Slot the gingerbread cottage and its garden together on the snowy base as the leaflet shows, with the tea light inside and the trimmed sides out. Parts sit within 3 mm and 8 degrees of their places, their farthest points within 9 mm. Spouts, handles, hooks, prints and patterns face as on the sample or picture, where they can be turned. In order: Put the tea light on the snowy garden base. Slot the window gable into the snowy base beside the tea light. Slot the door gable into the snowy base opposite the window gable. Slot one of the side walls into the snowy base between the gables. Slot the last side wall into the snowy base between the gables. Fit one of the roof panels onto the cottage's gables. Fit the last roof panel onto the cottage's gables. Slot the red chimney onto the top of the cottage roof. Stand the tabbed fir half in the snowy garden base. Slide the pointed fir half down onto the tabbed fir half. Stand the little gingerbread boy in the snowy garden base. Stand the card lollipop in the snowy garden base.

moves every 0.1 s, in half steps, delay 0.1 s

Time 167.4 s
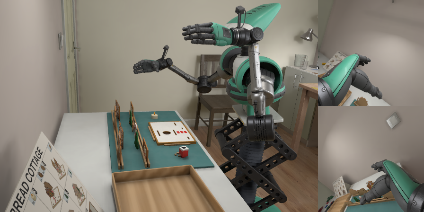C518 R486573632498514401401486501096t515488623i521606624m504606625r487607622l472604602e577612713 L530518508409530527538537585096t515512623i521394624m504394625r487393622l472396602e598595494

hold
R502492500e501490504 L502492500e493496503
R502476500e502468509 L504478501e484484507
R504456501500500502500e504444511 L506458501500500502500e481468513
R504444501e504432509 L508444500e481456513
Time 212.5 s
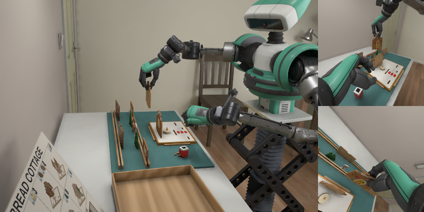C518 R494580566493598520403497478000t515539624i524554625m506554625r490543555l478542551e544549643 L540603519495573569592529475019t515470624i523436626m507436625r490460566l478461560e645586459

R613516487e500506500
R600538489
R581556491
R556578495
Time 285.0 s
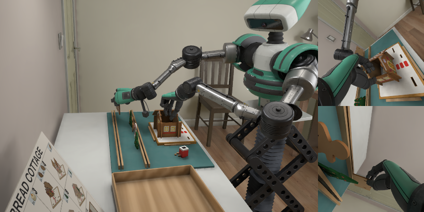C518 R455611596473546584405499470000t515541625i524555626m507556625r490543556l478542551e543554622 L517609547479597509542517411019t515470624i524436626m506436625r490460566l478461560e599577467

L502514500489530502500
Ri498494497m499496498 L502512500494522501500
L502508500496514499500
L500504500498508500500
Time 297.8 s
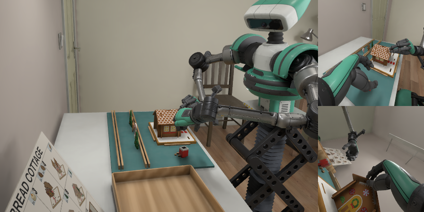C518 R531606559421522443511413451000t515540625i524555625m506556625r490543556l478542551e560569669 L535605509522580556587510452041t514481625i524425625m507425625r490460566l479461560e626569451

Rt503522490i497489495m500489494 L489498522499496504500
Rt503523490i497489495 L477496546500492508500t500494500i500504500m500505500
Rl501500500 L467496565499488514500t500495500i500504500m500505500e480508508
R500500500 L459494584497486518500t500496500i500504500m500505500e471510511
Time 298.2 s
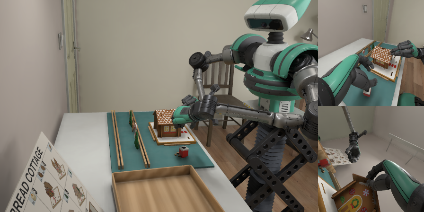C518 R531606559421522443511413451000t515541624i523554625m508555625r490543556l478542551e560569669 L533604513519580557588512454031t515475625i524429625m507430625r490460566l479461560e624570452

L453494595496482520500t500495500i500504500m500505500e460514517
L450494600498482520500t500495500i500504500m500505500
L452494599498482520500t500496500i500504500m500505500
L459498586498484518500t500495500i500504500m500505500
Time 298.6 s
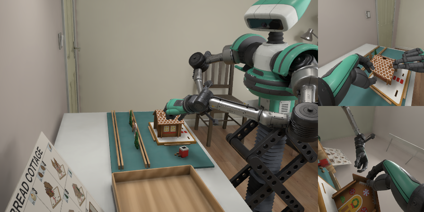C518 R531607559421522443511413451000t515541624i523554625m508555625r490543556l478542551e560569669 L521604534500583556590524464018t515469625i524434625m507437625r490460566l479461560e617573455

L468502571499486516500t500495500i500504500m500505500
L478504549500492510500t500495500i500504500m500505500
L488506528501496506500t500495500i500504500m500505500
L494504511t500495500i500504500m500505500
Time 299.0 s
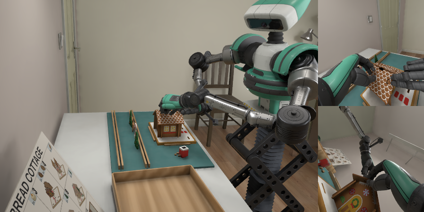C518 R531607559421522443511413451000t515541624i523554625m508555625r490543556l478542551e560569669 L515604547489583555590531471007t515463625i524439625m507443625r490460566l479461560e609578461

Lt500495500i500505500m500505500
L500500500t500496500i500505500m500504500
Li500505500
Li500505500
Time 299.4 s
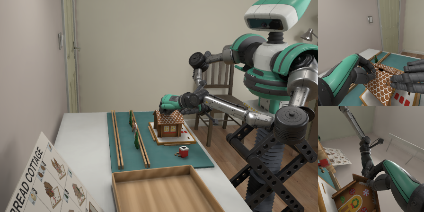C518 R531606559421522443511413451000t515541624i523554625m508555625r490543556l478542551e560569669 L515605547488583555590532471000t516458625i524445625m507448626r490460566l479461560e608579462

L500500500t500496499i499501500m500503499
L500504502t500489496i498504498m499506497r500500498l500500498
L499508506r500500497l501500497
L498510508t500495498i500501499m499503498r500500497
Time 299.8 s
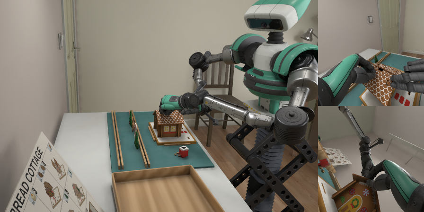C518 R531606559421522443511413451000t515541624i523554625m508555625r490543556l478542551e560569669 L514605548488583555590532471000t515456625i523447625m506449625r490460565l479461559e608579462

R500500502 L498512508m500502499r500500497l501500497
R500502502500498502500 L498512508r500500497
R500502502499496504500i498490496m498488494 L500514510t501488495i499505498m500506497r500499498l500499499
R500504502499496504500 L498514510t502480492i498509497m499510495r500499498l500499499
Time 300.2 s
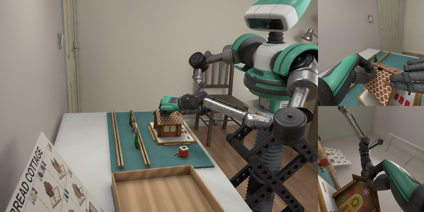C518 R531607559421522442512414451000t515541624i523554625m508555625r490543556l478542551e560569669 L514607549488582555590533471000t516456624i524447625m506449625r490460561l479461555e608580463

R499504504499496506500 L498514510t502478490i497510496m499511494r500499497l500499498
R501504504499496506500 L498516510
R502502502497496506500 Li498509496r500499497l500499498
R500502502 L500514510l500499498
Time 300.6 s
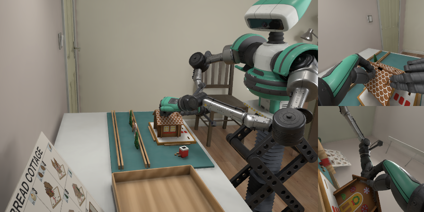C518 R531608560422519440516414452000t515541624i523554625m508554625r490543556l478542551e560569669 L514608549487582555590533472000t517455624i523448625m508451625r490459559l479460553e607581463

R500502502500498502500 Lt501479491r499499498
Lt501480491i498508496m497509495l500499499
R500500502500498500500
hold
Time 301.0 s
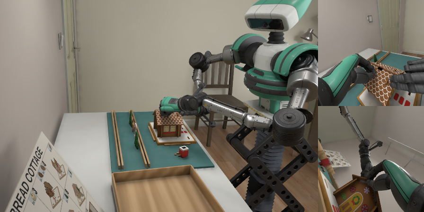C518 R531608560422517439518414452000t515541624i523554625m508555625r490543556l478542551e560569669 L514608549487582555590533472000t516455624i524448624m507451625r490458556l478458551e607581464

Lt501479491i497509497
Lr500499499
R502500500t504523490 L500512508
R504500501 L501510506t502481491i498508496
L501508506t501483493i498507497m499508496
L501506504t502482492i498508497r500500501
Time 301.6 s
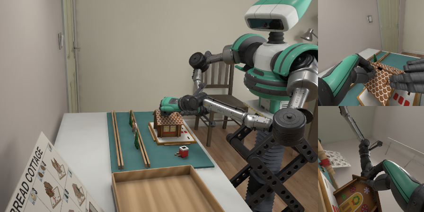C518 R531608560423517439518414453000t515541624i523554625m508555625r490543556l478542551e560569669 L514608550487582555590533471000t516454624i523448625m506451625r490457556l478458551e608581463

Lt502480491i498509496m499509495
L501506504t502482491i498508496m499508495
Lt501483493i498508497m499507496
Lt501481491m498508495
Lt501480491i498510496m498509495r500500499
Rt502512496i499495498m498494497 L502500500i498509496
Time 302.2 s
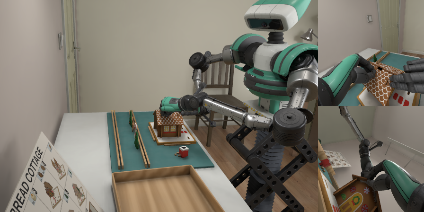C518 R531608560423517439518414453000t515541624i523554625m508555625r490543556l478542551e560569669 L514608550488582555590533472000t516454624i523448625m506451625r490457557l478458551e608581463

R500500500t499500500i500499500m500499500 L504488493
Rt500499500i500501500m500501500 L504482489
Rt500498500i500501500m501501500 L502484490t502482491
Rt500498499i500502499m500502499
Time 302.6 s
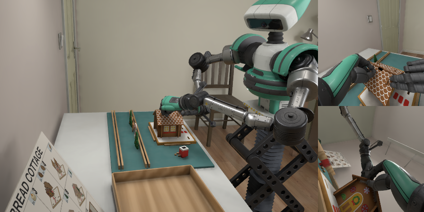C518 R531608560423517439518414453001t515539625i523556625m508556626r490543556l478542551e560569669 L515606548488583555590532471000t515452623i524447625m504454623r490457556l478458551e608580462

Rt500498500i500503500m500502500
Rt500494500i500505500m500505500r500499502l500498502
Rt500495500i500503500m499503500r500498506l500499503
Ri500501500r500499505l501498506 Lt502486493i497509496m501505497r500499499l500500499
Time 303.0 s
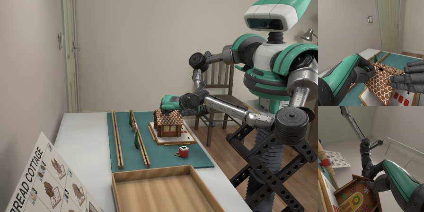C518 R531608560423517439518414453007t514536624i523559625m508559625r490543557l478541552e560569669 L515605548488583555590532471000t515451623i524446625m504454623r490457556l478458551e609579462

Rm499500500r500499503l500499504 Lt500495498i499504499m501501500r500499498l500499498
Rr500500502l500500503 Lt499502500i500501500m501498501
Rm499500500r500500502l500500502 Lm501498501r500501501l501501501
R506498503r500500502 L501496496500502500500r500501503l501502503
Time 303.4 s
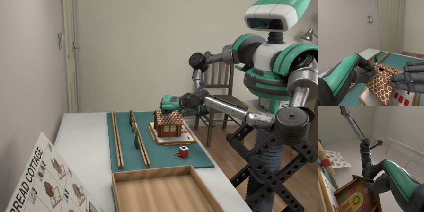C518 R531608560423517439518414453012t514533624i523560625m507561625r490541562l478540557e560569669 L515605548488583555590532471000t516452623i524445626m505453624r490456555l478457550e609579462

R511494506502500498500r500500502 L502494490t499501499m500498501r500501502l501501502
R516492511505500495500r500500502l500500501 L504494478496506497500t498507501i500496500m500491502r500501502l500501501
R520490512508498489500t501497500i500504500m500503500 L508498469494512497500t498520502i501486501m500480503r500502506l501501505
R520486510514496482500t501491500i500509500m500509500r500499501e525480538 L511506455491520494500t498528501i501483500m500475502r500501505l500501505
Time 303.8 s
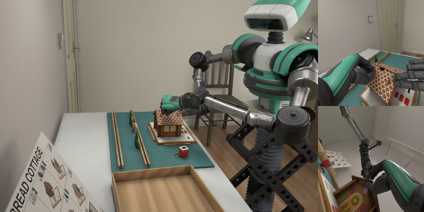C518 R533607561423519439517414451012t514533624i523560625m506561625r490541565l478540559e561568671 L515605546489583555590532470000t517454622i525445626m505452624r490458557l478459552e609578461

R517484505519496477500t500486500i500514500m500514500r500499501e532478545 L513516443489526492500t499523500i500483500m500480500l500501503
R514484501522496472500t500487500i500512500m500512500 L514520438488530489500t500512499i499490499r500500502l500500502
R511486498524494470500t500492500 L515526436486532489500t500504500r500500502
R507484497525494468500 L515528436486534487500i499499500l500500502
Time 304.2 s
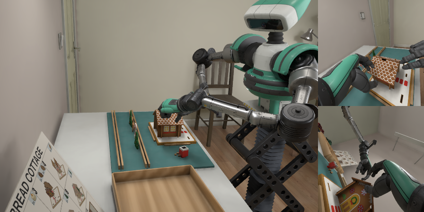C518 R536606563429538441505419442038t515520624i523573625m506574625r490540566l478540559e566563679 L519607535502587550585524453041t515482624i525425626m506426626r490459563l478460556e610575459

R507484497525494468500 L515530436488534487500r500500502l500500502
R506486499525496468500 L515530436490536488500t500499501i499501500m501500500e478494508
R504486501523498468500 L515530436491536486500
R502488502523500466500e494450501 L515528436491534486500r500501501l501501501
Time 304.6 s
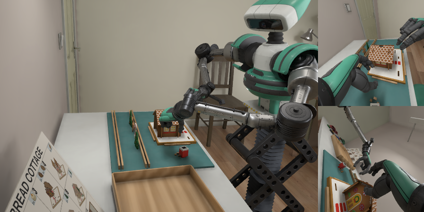C518 R538604562440559446493429430044t515517624i523576625m506576625r490540566l478540559e569556683 L522612524519589541575514436043t515483624i524424626m506424626r490459565l478460559e608575460

R501488504523500466500e487440491 L516530440492532486500
R501490506523502466500e486438489 L513526445494530487500
R498492508523502466500e488444487 L511524455494526489500
R496490509523504464500e490448488 L506514469496518491500
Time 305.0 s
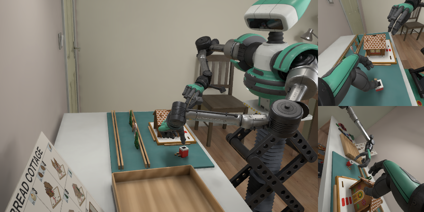C518 R539602564458581458477446419044t515517624i523576625m506576625r490540566l478540559e568545683 L526619509537588529557503418042t515482625i523425626m506424626r490460566l479461560e602574463

R494492511521504463500e490446488 L506510479497510493500
R493494515521506463500e492448486 L504504491498506498500e493498505
R490494520519508463500e497448485 L501500496498502500500
R487494526518510463500e502462492
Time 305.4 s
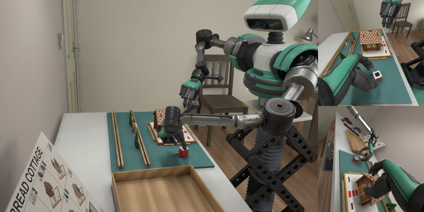C518 R538601566475592470465463414044t515517624i523576625m506576625r490540566l478540559e566535680 L528621504544586524550499413042t515482625i523425626m507424626r490460566l479461560e598573465

R484496531516510462500e506470499
R478498540512512462500e511488506
R472500548508512461500e517512520
R464498560499512461500e526536532
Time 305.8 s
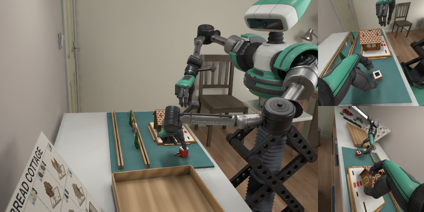C518 R536601573501599483451486414044t515517624i523576625m506576625r490540566l478540559e567529680 L528621504544587524549499413042t515482625i523425626m507424626r490460566l479461560e598573465

R459504574493510462500e533550539 L502500500
R452506586487508465500e542552537
R447508594482506468500
R442512597477502473500
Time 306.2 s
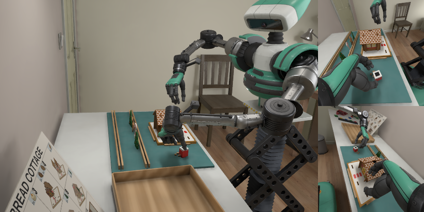C518 R529601585522595480443496418044t515517624i523576625m506576625r490540566l478540559e573538687 L528621504544587524549499413042t515482625i523425626m507424626r490460566l479461560e598573465

R440512596476500477500
R444512589477500483500
R453510574478498488500
R465508554483498491500
